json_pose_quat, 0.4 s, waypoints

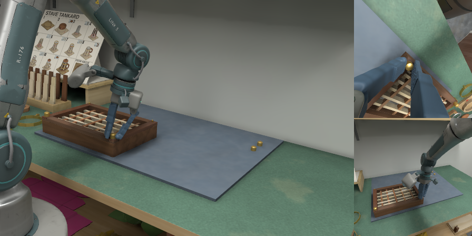R 439 45 80, -13 20 -97, -48 84 24, 16. Base. Camera -371 -696 506, 80 51 -32, 55 -83 6
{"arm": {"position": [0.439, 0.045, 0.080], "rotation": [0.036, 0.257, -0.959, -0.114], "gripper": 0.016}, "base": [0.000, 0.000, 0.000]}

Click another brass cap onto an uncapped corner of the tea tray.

{"arm": {"rotation": [0.031, 0.258, -0.958, -0.119], "gripper": 0.032}, "base": [0.000, 0.001, 0.000]}
